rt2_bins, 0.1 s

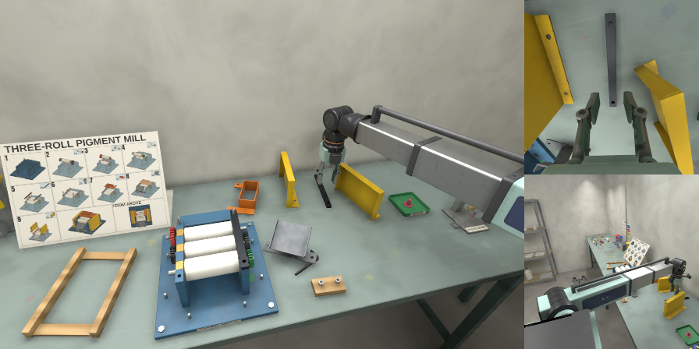R 268 -725 79, 0 0 -100, -99 14 0, 40. Base. Camera 666 -21 648, -19 -79 -58, -98 22 1

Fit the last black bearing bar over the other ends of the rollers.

0 128 128 125 128 128 128 150 128 128 128
